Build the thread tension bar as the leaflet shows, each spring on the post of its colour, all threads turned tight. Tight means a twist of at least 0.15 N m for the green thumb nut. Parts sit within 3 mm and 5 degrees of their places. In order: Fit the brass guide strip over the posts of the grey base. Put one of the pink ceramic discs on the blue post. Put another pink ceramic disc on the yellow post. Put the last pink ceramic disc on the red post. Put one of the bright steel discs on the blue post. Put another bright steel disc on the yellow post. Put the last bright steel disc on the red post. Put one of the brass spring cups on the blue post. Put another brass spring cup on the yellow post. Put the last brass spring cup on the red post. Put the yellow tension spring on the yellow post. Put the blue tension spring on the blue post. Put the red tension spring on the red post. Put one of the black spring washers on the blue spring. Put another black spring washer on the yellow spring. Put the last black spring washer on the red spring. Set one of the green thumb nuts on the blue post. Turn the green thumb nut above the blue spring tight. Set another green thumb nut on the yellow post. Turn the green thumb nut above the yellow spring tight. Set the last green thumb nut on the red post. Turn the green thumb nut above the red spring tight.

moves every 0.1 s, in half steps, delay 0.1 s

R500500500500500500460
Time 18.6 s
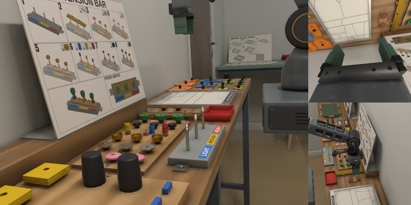C511 R526490496499600500466500406094e597418456

R497506493500500500460
R493516480500500500460
R484530464
R479544449500500500460
R475554438
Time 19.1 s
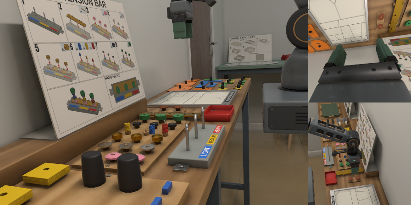C511 R524495490499600501466500406077e596418456

R472560432500502500500
R472562432
R472564432
R474562434
R472564434
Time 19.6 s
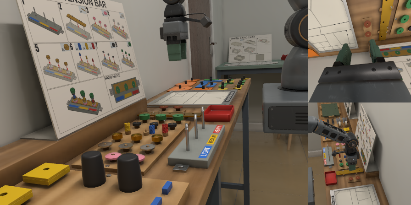C511 R516513472500600501465501406051e588419455

R472566434
R475566438498502500500
R477568441
R476570445
R480564454
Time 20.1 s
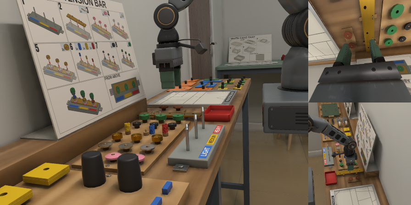C511 R509531454500600500464500407051e574425452

R487552469
R493536484
R497520495
R500510498
R500504500
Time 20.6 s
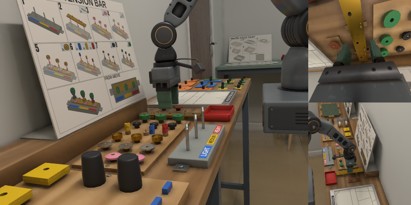C511 R507542448500600500464500407051e564430450

hold
hold
R500500500
R500508502
R499518504
R500524502
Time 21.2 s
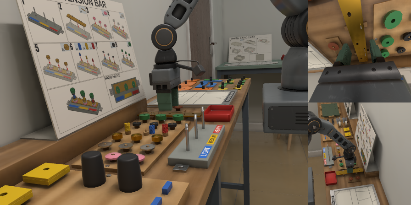C511 R507544448500600500464500407051e563431450

R498522500
R500516500
R500510500
hold
hold
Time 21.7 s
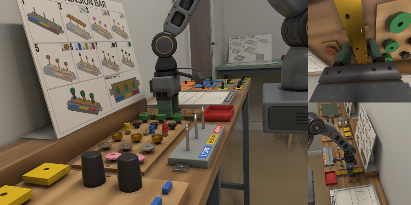C511 R506549448500600500464500407051e560433450

R500500500500500500476
hold
hold
hold
hold
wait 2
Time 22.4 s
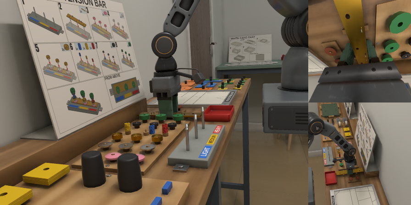C511 R506549448500600500464500407036e560433450

hold
R500482502
R500464500500502500500
R500446490500508500500
R501438474500520500500
R503446450500540500500
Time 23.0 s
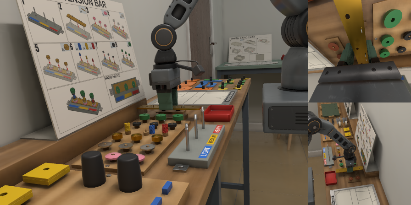C511 R506542447500600500461500408036e564430449

R504458425500560500500
R504474415500568500500
R504484413500570500500
R504492413500570500500
R504496413500570500500
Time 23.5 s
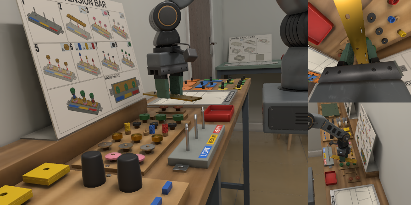C511 R508531428500600500419500441036e570427442

R504498411500572500500
R506498414500570500500
R505500418500568500500
R504500423500564500500
R502498437500552500500
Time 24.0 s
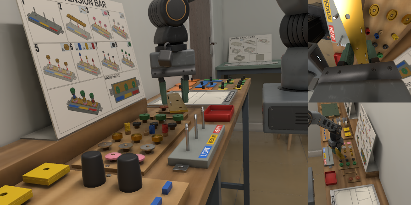C511 R509531401500600500401500510036e569430430

R503498454500538502500
R501500474498522502500
R500500488498512500500
hold
R500498498
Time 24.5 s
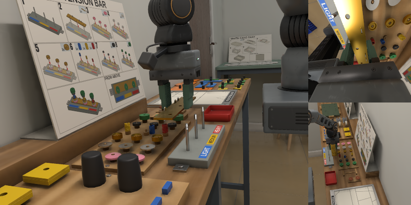C511 R510531392500600500407500536036e568431427

hold
hold
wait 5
R513498494
R527498489
R533502488
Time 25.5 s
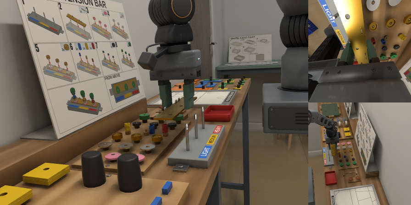C511 R511531391500600500407500536036e569431427

R529506489
R518510493
R506514499
R502516500
R500518500
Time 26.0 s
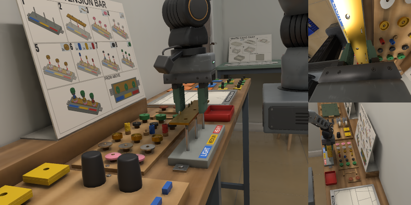C511 R517534389500600500407500536036e571430426

R500530500
R500542500
R500544500
R500540500
R502528502
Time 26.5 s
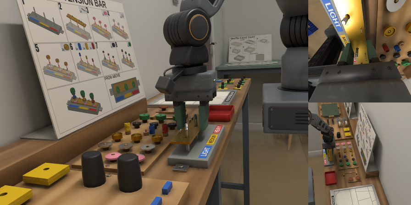C511 R517543389500600500407500536036e567434423

R500514500
hold
R500500500
hold
hold
R500500500502500500510
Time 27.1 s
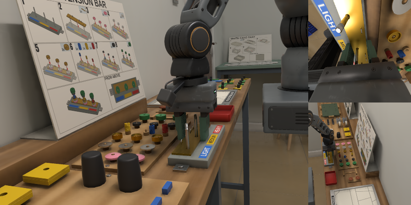C511 R517548389500600499407500536036e565436422

R500500500502500500507
hold
hold
hold
hold
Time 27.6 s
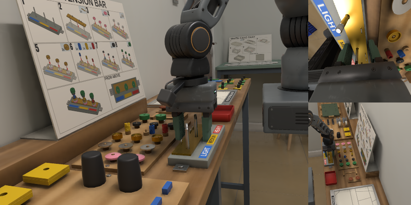C511 R517548389500600500407500536044e565436422

hold
hold
R500484500
R500464500
R498446500500496500500
R491438494500486500495
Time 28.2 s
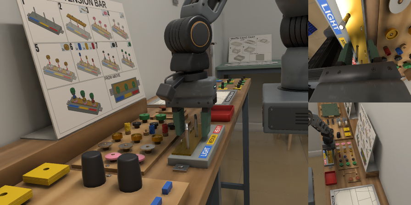C511 R517544389500600500407500536043e566434423

R479452482500466500500
R467474471500446498500
R459494468500434498500
R458508466498430500500
R458514466498430500500
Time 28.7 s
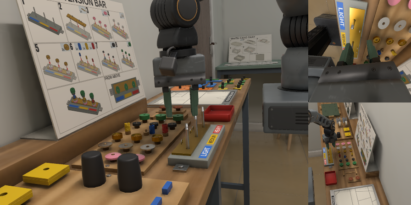C511 R510533383500600500400500498038e566434423

R458516466500430500500
R458516466500432500500
R458516466498430500500
R458518466498430500500
R460516466500434502500
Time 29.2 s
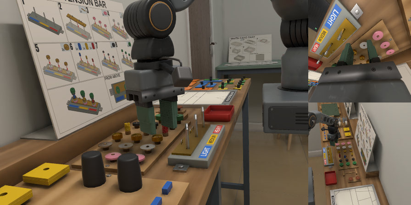C511 R498537373501600500423501436038e558445416

R467512471500444502500
R475510479498456500500
R484508487498472500500
R491504494500486500500
R496500497
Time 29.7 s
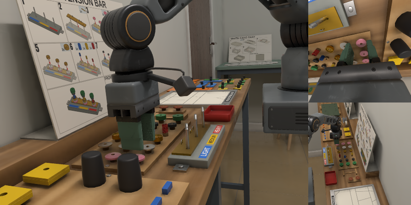C511 R490541366500600500461500408038e552455411

R500500500500498500500
hold
hold
R500510500
R502520500
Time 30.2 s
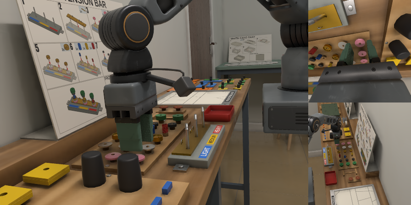C511 R490541366500600500464500407038e552456411

R502524500
R500522500
R500516500
R500510500
hold
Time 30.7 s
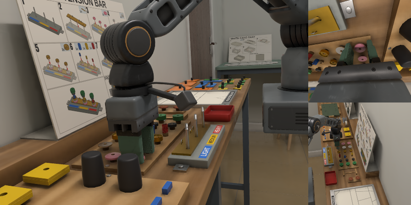C511 R490547366500600500464500407038e551459410

hold
R500498500500500502484
hold
hold
hold
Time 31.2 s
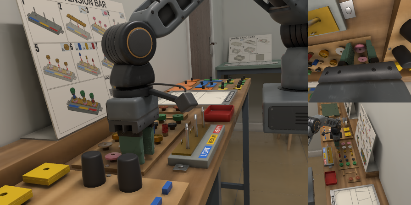C511 R490547366499600500464500407030e551458410

hold
hold
hold
R500500500500500500490
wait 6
R500482500
R504462501
R519442506
